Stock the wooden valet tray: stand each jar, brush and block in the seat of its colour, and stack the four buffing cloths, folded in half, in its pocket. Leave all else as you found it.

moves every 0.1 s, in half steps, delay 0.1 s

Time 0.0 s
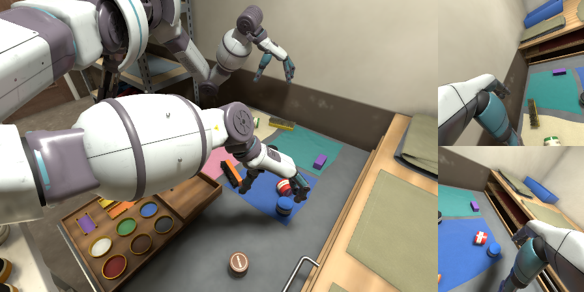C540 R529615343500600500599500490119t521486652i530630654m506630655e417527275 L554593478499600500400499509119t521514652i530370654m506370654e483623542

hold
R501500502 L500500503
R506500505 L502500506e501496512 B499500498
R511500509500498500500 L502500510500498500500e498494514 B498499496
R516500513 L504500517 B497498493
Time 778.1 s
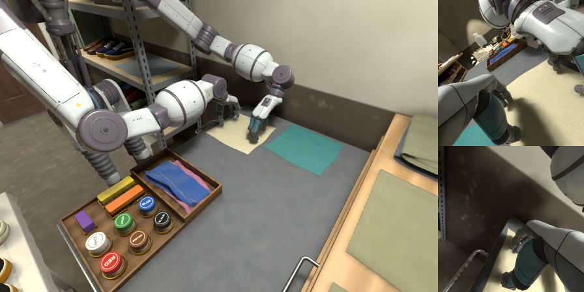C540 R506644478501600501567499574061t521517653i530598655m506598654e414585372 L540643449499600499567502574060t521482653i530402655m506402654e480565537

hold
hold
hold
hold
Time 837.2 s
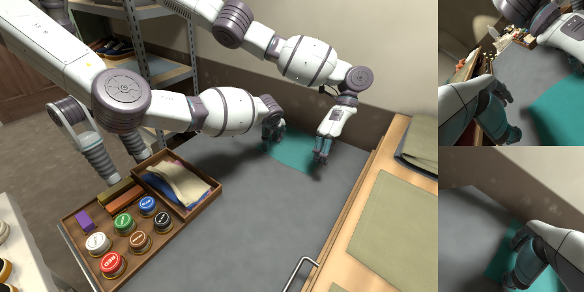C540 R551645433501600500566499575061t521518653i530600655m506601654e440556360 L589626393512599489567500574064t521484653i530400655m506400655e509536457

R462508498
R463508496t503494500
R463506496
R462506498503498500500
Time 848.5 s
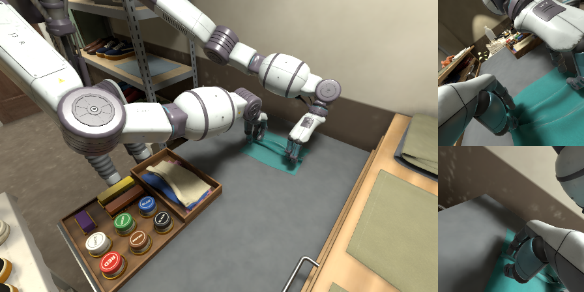C540 R532640434500600500566500575021t521537653i530579654m506578654e430560346 L567640406499600498566502575019t521461653i530422655m506422654e499559481

R478518476 L482520481
R488524489 L490524490
R495526496498500501500 L496524498
R498522501 L500520500
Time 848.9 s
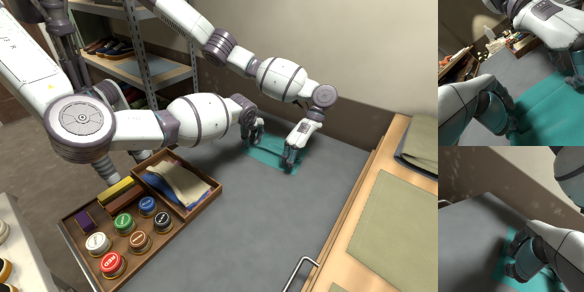C540 R529643430500600500566500575021t521537653i530579654m506578654e426561341 L564643402499600498566502575020t521462654i530422655m506422654e498561480

hold
R500506500 L500506500t500501500
hold
hold
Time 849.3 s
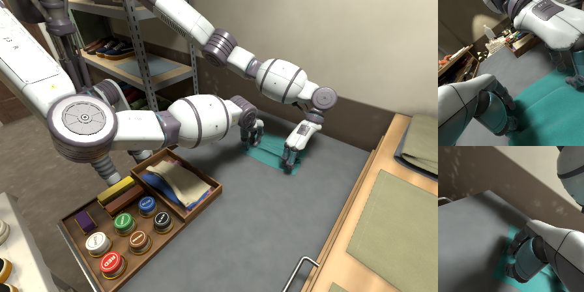C540 R529645430500600499566500575020t521537653i530578654m506578654e426562343 L564645402499600498566502575020t522462653i530422655m506422654e498561478

Lt500501500
hold
Ri500501501
L500504500
R500508500 L500508500t500501500
R500510500 L500510500
L500510503
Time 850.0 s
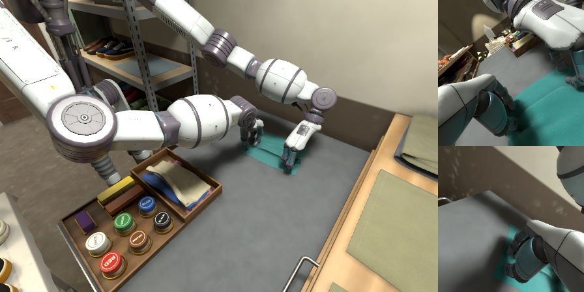C540 R529645431500600500566500575020t521538653i530577655m506578654e426562343 L564645402499600498566502575020t521462653i530422655m506422654e498561478

hold
L501508502t500501500
hold
R499508498i501503500
Ri501503501
Lt501502501
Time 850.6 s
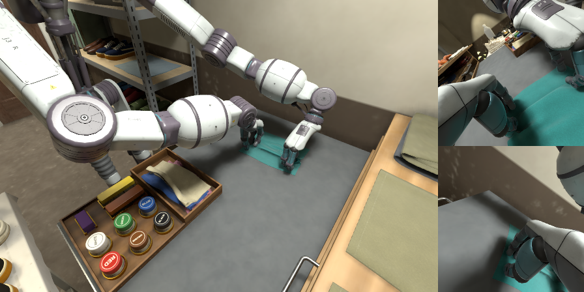C540 R529645431500600500566500575020t521538653i530577654m506578654e426562343 L564645403499600499566502575020t521462653i530422655m506422654e497561478

Ri501503501
L500506500
R499506498 L499506498
R495504496 L495506496
R490504490500498500500i501503501 L491504491
R485506486 L485504486
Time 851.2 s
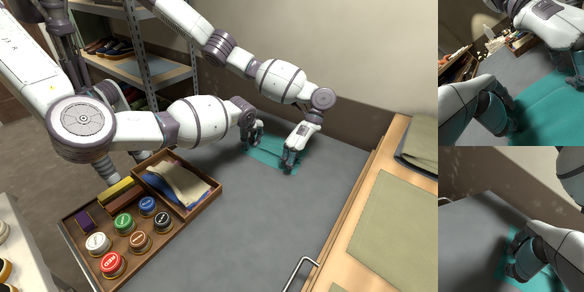C540 R528645430500600500566500575021t521538653i530579655m506578654e426562342 L564645402499600499566501575022t521464653i530422655m506422654e497561478

R481506479 L481504479
R478506476i500497499 L478504476t502497500
R478506472 L477506474t502496500
R477506474i499495499 L477506474t502494499
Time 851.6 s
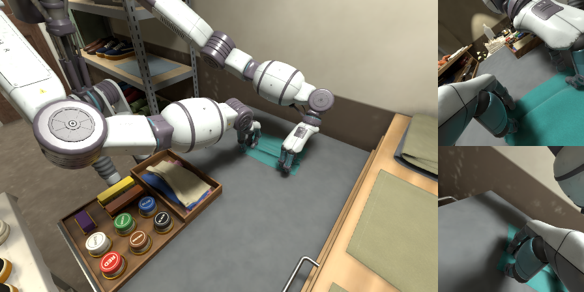C540 R525645426501600500565499576022t521538653i531582655m506578654e423563338 L560645399499600499566501575025t521467654i530422655m506422654e496563479

R478504476i499495499 L476506473t501492499
R478504476 L477506474t500492498
R477504474i500496499 L477504474t500493499
R479504473 L477504477t500495499
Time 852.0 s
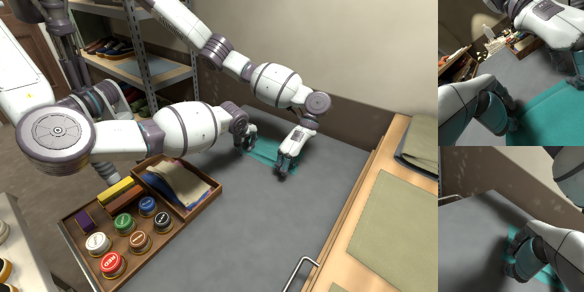C540 R521645422501600500565499576020t521538653i530578654m506578654e418563334 L556645394499600499566501575020t522462653i530422655m506422654e494565478

R481506479i500498500 L480506478
R483506483 L482506481
R486506488 L485506486t500499499
R491506491 L490506492
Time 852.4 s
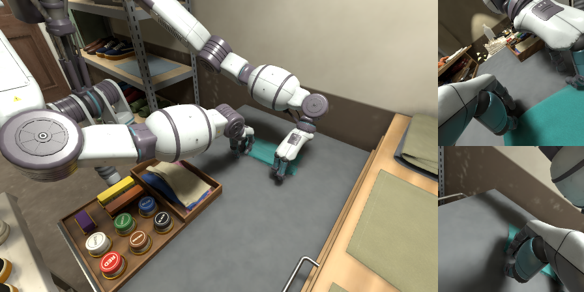C540 R517645418501600500565499576020t521538653i530577655m506578654e415563330 L552645390499600499566502575018t522460653i530422655m506422654e493567477

Lt499500500
hold
Lt499500500
hold
Lt499501500
R499502498t500496500i500503499m500504500 L502502499t499505500i500497500m500497500
R499498498t500493500i500508499m500508500 L502496499t499508500i500494500m500494500
